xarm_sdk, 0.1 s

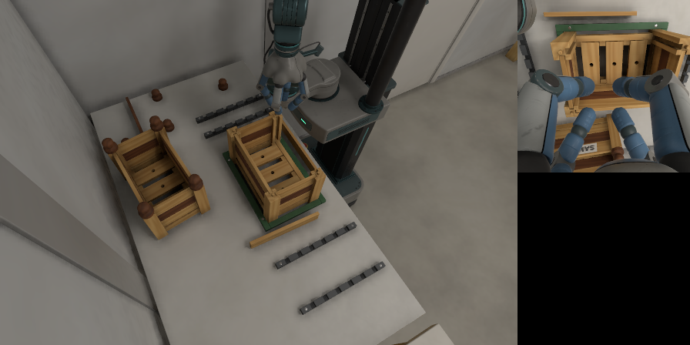R 333 177 292, 6 9 -99, 71 70 11, 36, tips 0 -28 158, 28 0 157, 0 27 157, -28 0 157. Base. Camera 683 710 979, -24 -45 -86, -89 46 1
arm.set_servo_cartesian([333.0, 177.0, 292.2, 173.8, -1.5, 134.6])
arm.set_gripper_position(192)
arm.move_thumb(0.0, -27.8, 157.8)
arm.move_index(27.6, 0.0, 157.3)
arm.move_middle(0.0, 27.4, 157.5)
arm.move_ring(-27.5, 0.0, 157.5)
base.move(0.0, 0.0, 0.0)

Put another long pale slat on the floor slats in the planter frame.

arm.set_servo_cartesian([315.7, 184.7, 274.5, 175.5, -1.7, 134.8])
arm.set_gripper_position(191)
arm.move_thumb(0.0, -28.4, 157.5)
arm.move_index(27.3, 0.0, 157.2)
arm.move_middle(0.0, 27.3, 157.5)
arm.move_ring(-27.4, 0.0, 157.5)
base.move(0.2, 0.0, 0.0)
